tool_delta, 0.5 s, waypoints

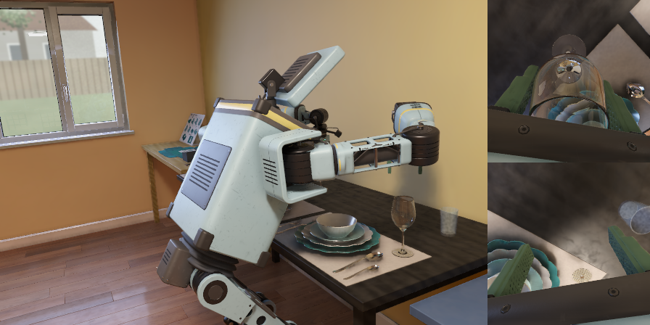R 555 351 1360, 0 100 2, 94 1 -34, 90. L 317 382 1699, 1 100 0, -61 0 -79, 70. Base. Camera 566, -1 21 98, 100 7 0

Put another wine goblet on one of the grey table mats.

R458641582500500529500 L484613500500499552491 B500500500
